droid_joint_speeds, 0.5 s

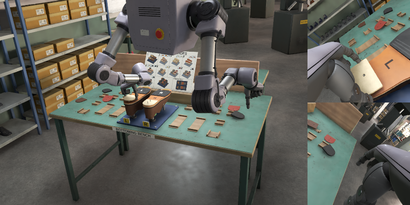R joints -38 15 135 10 -50 0, 306 -288 220, 16 0 -99, 97 19 15, 55, tips 15 -2 125, 25 94 126, 5 44 74, -11 40 66, -27 38 59. L joints -48 7 122 -33 -84 116, 116 412 152, 7 5 -100, 22 -97 -3, 51, tips 15 -1 124, 25 -91 125, 5 -44 68, -12 -41 61, -27 -39 55. Torso joints 662. Base. Camera -995 -871 837, 66 64 -40, 67 -74 -7

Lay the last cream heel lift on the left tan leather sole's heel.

[0.00, 0.00, 0.00, 0.00, 0.00, 0.00, 0.43, 0.000, 0.000, 0.000, 0.000, 0.000, 0.000, 0.000, 0.000, 0.000, 0.000, 0.000, 0.000, 0.000, 0.000, 0.000, 0.01, -0.01, -0.04, -0.01, 0.03, 0.01, 0.62, 0.000, 0.000, 0.000, 0.000, 0.000, 0.000, 0.000, 0.000, 0.000, 0.000, 0.000, 0.000, 0.000, 0.000, 0.000, 0.000, 0.000, 0.000, 0.000]
